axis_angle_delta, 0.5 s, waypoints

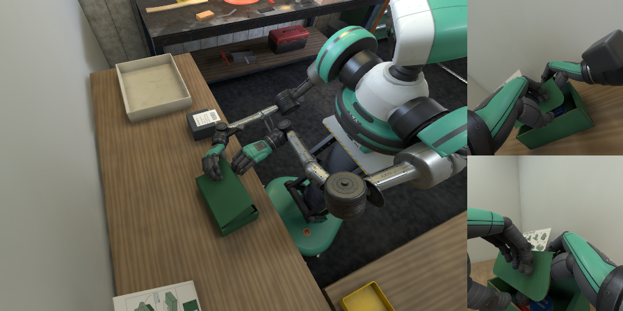R 548 -66 136, 10 92 -37, 69 20 69, 7, tips 11 34 124, 18 54 125, 4 57 124, -12 58 121, -29 57 109. L 471 -84 131, 53 9 -84, -83 -14 -54, 29, tips 15 -24 125, 21 -68 125, 4 -69 125, -12 -69 121, -27 -72 110. Base. Camera 681 317 867, -24 -51 -83, -92 38 3

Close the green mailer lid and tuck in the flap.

right position: -0.8 -0.2 -1.3; rotation: -0.28 -0.79 0.54 9.6; gripper: 0.0; thumb: 1.2 2.8 -1.1; index: 0.2 -1.7 -0.8; middle: 0.0 -0.2 -0.1; ring: 0.0 -0.2 0.0; little: 0.2 -0.2 0.0
left position: 0.1 0.3 -2.5; rotation: 0.09 -0.89 -0.45 10.8; gripper: 3.5; thumb: 0.0 0.0 0.0; index: 0.0 -0.7 0.1; middle: 0.0 -0.5 0.1; ring: 0.0 0.0 0.0; little: 0.0 0.0 0.0
base: 0.0 0.0 0.0
